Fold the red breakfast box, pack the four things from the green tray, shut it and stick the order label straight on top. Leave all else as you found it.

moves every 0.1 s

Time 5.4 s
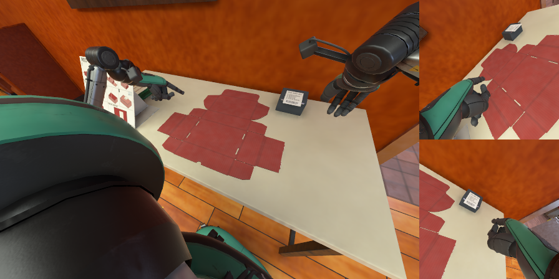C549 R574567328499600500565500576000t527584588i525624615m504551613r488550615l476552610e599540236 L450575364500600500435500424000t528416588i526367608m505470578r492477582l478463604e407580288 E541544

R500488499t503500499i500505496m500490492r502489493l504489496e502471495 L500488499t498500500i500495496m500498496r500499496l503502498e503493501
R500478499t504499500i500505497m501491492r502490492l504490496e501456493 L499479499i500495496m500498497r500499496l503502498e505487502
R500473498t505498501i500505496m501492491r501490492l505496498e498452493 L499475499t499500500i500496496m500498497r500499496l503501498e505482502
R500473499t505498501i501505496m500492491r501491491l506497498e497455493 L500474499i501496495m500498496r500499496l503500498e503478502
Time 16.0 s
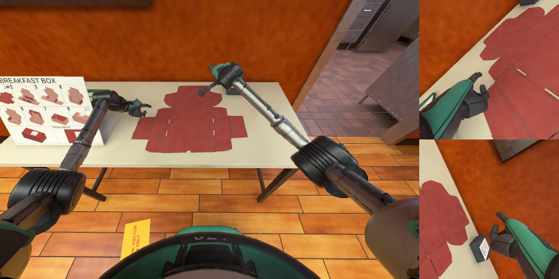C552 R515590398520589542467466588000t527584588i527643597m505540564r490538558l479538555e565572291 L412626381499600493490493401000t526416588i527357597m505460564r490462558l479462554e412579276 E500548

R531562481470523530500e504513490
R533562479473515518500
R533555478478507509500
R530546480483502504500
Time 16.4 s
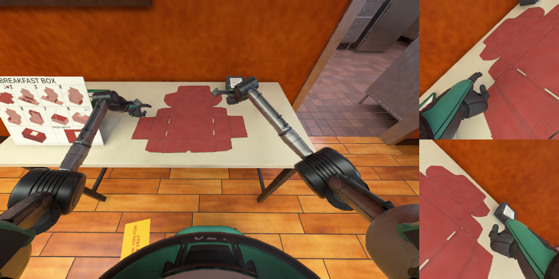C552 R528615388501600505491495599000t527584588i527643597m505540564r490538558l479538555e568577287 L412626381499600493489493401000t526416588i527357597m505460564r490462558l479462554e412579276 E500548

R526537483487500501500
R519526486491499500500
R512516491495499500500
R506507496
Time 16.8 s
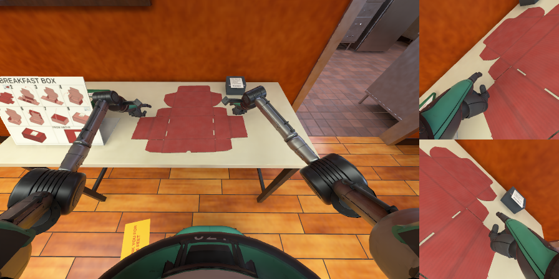C552 R535625382500600494490506599000t527584588i527643597m505540564r490538558l479538555e572579284 L412626381499600493490493401000t526416588i527357597m505460564r490462558l479462554e412579276 E500548

hold
hold
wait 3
R499499499
hold
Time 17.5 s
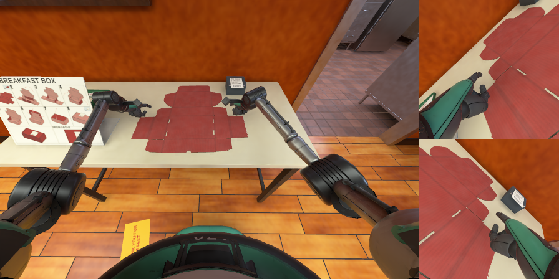C552 R535625382501600494490506599000t527584588i527643597m505540564r490538558l479538555e572579284 L412626381499600493490493401000t526416588i527357597m505460564r490462558l479462554e412579276 E500548

hold
R501501500499500500500 L500501500
R501509498 L499509499
R501518496 L499518498
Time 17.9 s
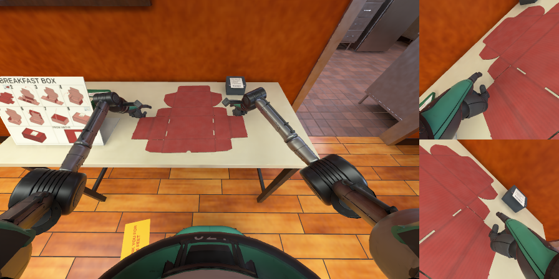C552 R535628382501600493490507599000t527584588i527643597m505540564r490538558l479538555e572579284 L411629381499600493489493401000t526416588i527357597m505460564r490462558l479462554e412579276 E500548

R501524495 L499524497
R501523496 L499523497
R501519497 L499519498
R501514499 L499514499
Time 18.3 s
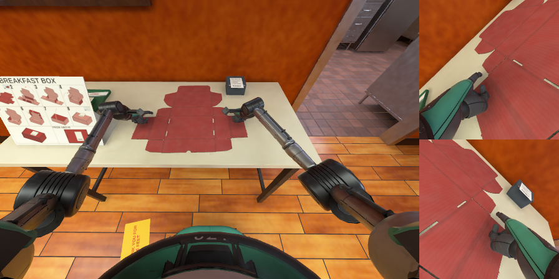C552 R535637380501600493490507599000t527584588i527643597m505540564r490538558l479538555e571582281 L411637380499600493489493401000t526416588i527357597m505460564r490462558l479462554e414580276 E500548

R500511500 L500511500
R500511500 L500510500
R500507500 L500507500
Ri500501499 Li500501502
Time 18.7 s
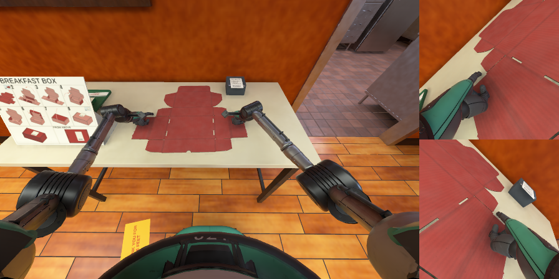C551 R535640381500600493490507599000t527584588i527644596m505540564r490538558l479538555e570582282 L411640380499600495489495401000t526416588i527355595m505460564r490462558l479462554e414581276 E500548

Ri500503496 Li500503504
Ri501503495 L501504500i500505506
Ri501503495 Li499506507
R500504501i501504495 Li500506506
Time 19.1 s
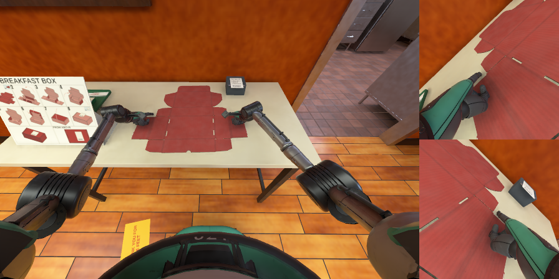C551 R535640380501600493490507599000t527584588i527646594m505540564r490538558l479538555e570582282 L411640380499600496489496401000t526416588i526356596m505460564r490462558l479462554e414581276 E500548

R500506501 L500504499497500500500i500505505
R500505501i501503495 Li501503503
R500504500t501499498i500499501m500501499 Li501504504
Rt502496501i499495507 Li502505505
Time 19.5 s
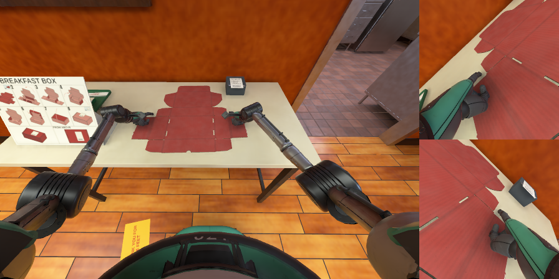C551 R535641381500600494490506599000t527584586i528649589m505540564r490538558l479538555e570582282 L411640380500600495489495401000t526416588i527356596m505460564r490462558l479462554e414581276 E500548

Rt501494504i499494508 Li502506506
R500503499t500492505i499493509m501501500 L500504499i502506507
R500503494t500493504i498491511m501501501 L500505494
R502503487t500495502i498490511m500500501 L502505487i501504505
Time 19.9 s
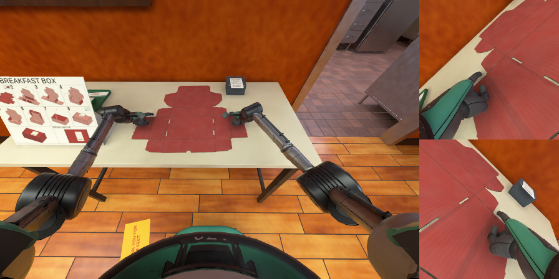C552 R535641380500600494490506599001t528578588i526646594m506541564r490538558l479538555e570583281 L411640379500600496490496401000t526416588i528355595m505460564r490462558l479462554e414582275 E500548

R505503481t501499498i498490511 L505505481i500506507
R509504478498499499500t502504492i499490510e518507485 L509504478
R512504476t503508490i500490510m500499500e520506484 L511504476i499509510
R513504474t500506497e520506482 L512504474
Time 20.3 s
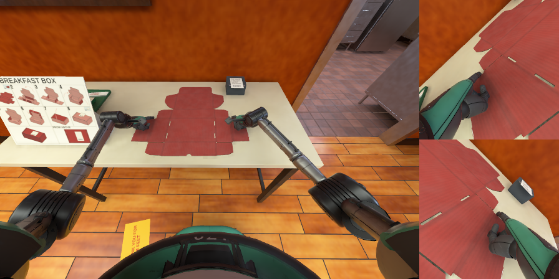C552 R539640372501600495489505599000t530582581i527643597m506540564r490538558l479538555e577586274 L414640371500600496490496401000t526416588i526355595m505460564r490462558l479462554e412586267 E500548

R513505472t497503502i500490509 L513504473i501509510
R514505471t496501505i500491509 L514504472i503509509
R514505471t497500505i499492509 L514504471i505508508
R514505471t499500503i498494507 L514504470i507507507
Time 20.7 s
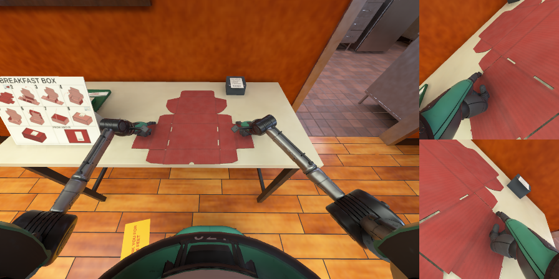C552 R544640361501600496489504599000t526583586i528644597m506540564r490538558l479538555e586588265 L420640361500600496490496401000t526416588i527356596m505460564r490462558l479462554e409590256 E500548

R514505471i496493508 L514504470i507508508
R514504471i495494507 L514504471i506509509
R514504470i494495505 L514504471i503510510e501506478
R514504471i496497503 L514504471i499510510e501506478
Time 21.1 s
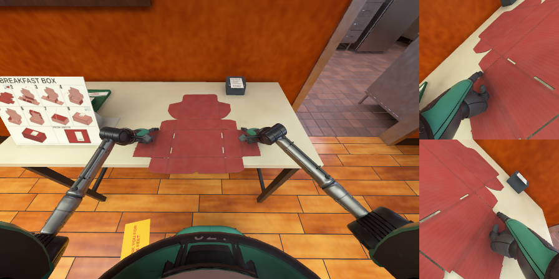C552 R549640350501600496489505599000t526583587i524645595m506540564r490538558l479538555e593589255 L425640350500600496490496401000t526416588i531356596m505460564r490462558l479462554e408593246 E500548

R514504471i498500499 L515504471i495510510
R514504472i501499501 L514504471i492509509
R514502474497500500500i504496505 L513504472i492509509
R512502475t502500498i506491509 L512505474496500500500
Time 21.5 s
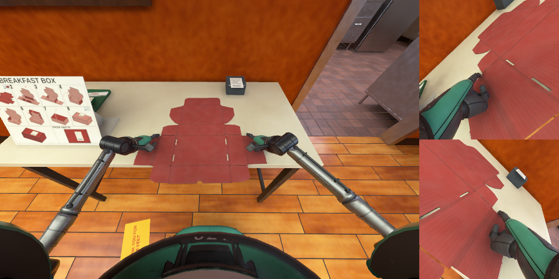C552 R555640339501600494489506599000t526584586i527647592m506540564r490538558l479538555e601586246 L430640339500600496490496401000t526416588i521357597m505460564r490462558l479462554e407594236 E500548

R511502477t502499498i507490511 L511505476i501508509
R510503479t501500500i504490511 L510504478i508508509
R507503485t499500501i500492509 L507504484i509509510
Ri494493509 Li510507508
